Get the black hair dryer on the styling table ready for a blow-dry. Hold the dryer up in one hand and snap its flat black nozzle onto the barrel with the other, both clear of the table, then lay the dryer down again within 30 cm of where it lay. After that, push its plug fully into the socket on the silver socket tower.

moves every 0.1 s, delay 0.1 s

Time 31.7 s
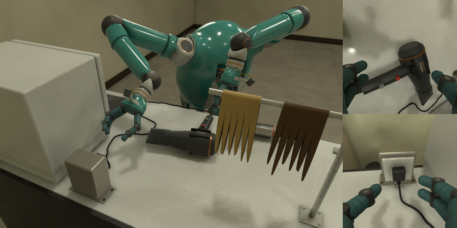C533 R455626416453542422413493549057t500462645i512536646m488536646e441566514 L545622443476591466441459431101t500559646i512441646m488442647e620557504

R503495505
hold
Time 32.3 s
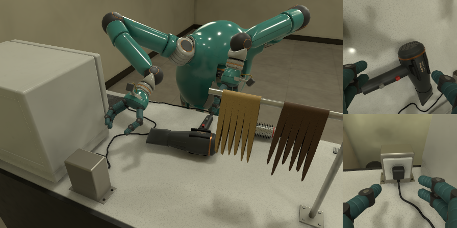C533 R456623419453543423413493549057t500462645i512536646m488536646e441565516 L545622443476591466441459431101t500559646i512441646m488442647e620557504

hold
hold
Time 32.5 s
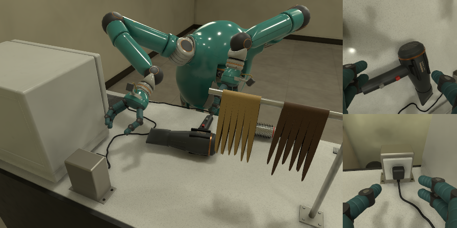C533 R456623419453543423413493549057t500462645i512536646m488536646e441565516 L545622443476591466441459431101t500559646i512441646m488442647e620557504

hold
hold
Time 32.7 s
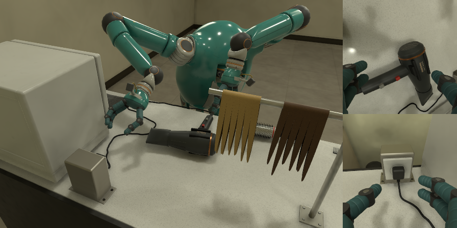C533 R456623419453543423413493549057t500462645i512536646m488536646e441565516 L545622443476591466441459431101t500559646i512441646m488442647e620557504

done
